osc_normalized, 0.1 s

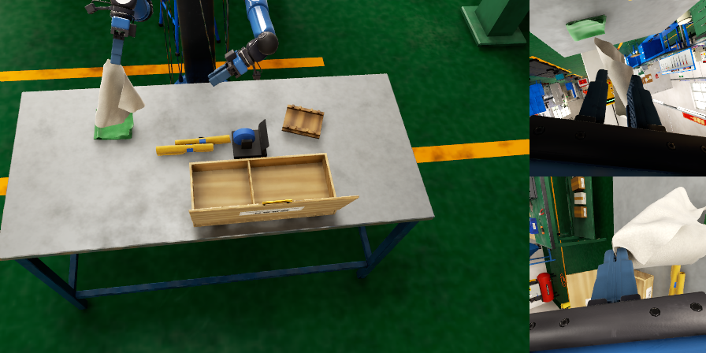R 525 -285 1256, 69 -28 -67, -72 -14 -68, 2. L 491 10 1092, 22 -86 -46, 90 0 43, 26. Base. Camera 1534 -88 2312, -46 15 -88, 18 98 8

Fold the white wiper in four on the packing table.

[0.004, 0.096, 0.002, 0.011, 0.005, 0.087, 1.00, 0.000, 0.000, 0.000, 0.000, 0.000, 0.000, 0.44, 0.000, 0.000, 0.000]
